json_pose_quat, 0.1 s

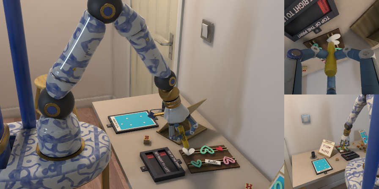R 500 42 98, 34 3 -94, 71 65 28, 15, tips 0 -16 132, 13 7 131, -13 7 131. Camera 160 -940 770, 16 88 -44, 99 -17 3
{"arm": {"position": [0.500, 0.042, 0.098], "rotation": [0.149, 0.411, 0.895, 0.087], "gripper": 0.015, "thumb": [0.000, -0.016, 0.132], "index": [0.013, 0.007, 0.131], "middle": [-0.013, 0.007, 0.131]}}

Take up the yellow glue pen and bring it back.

{"arm": {"position": [0.500, 0.042, 0.114], "gripper": 0.000, "thumb": [0.000, -0.010, 0.129], "index": [0.002, 0.000, 0.123], "middle": [-0.002, 0.000, 0.123]}}
